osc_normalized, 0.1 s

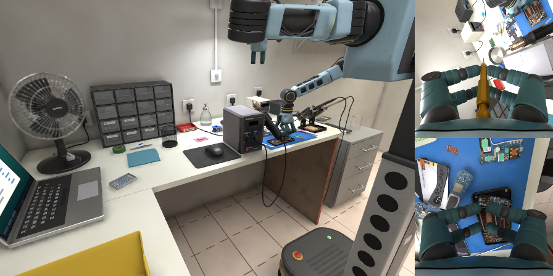R 439 -5 768, -4 2 -100, -99 13 4, 6, tips 19 -11 109, 19 11 109, -19 11 109, -19 -11 109. L 459 200 1170, 55 -42 -72, -57 44 -69, 4, tips 19 10 109, 19 -11 109, -19 -5 108, -19 6 107. Base. Camera -334 852 1214, 83 -41 -39, -45 -89 -2

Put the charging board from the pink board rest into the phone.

[-0.002, -0.002, -0.016, -0.001, 0.009, -0.071, 0.82, 0.000, 0.000, 0.000, 0.000, 0.000, 0.000, 0.000, 0.000, 0.000, 0.000, 0.000, 0.000, 0.000, 0.000, 0.000, 0.000, 0.000, 0.000, 1.00, 0.000, 0.000, 0.000, 0.000, 0.000, 0.000, 0.000, 0.000, 0.000, 0.000, 0.000, 0.000, 0.000, 0.000, 0.000]
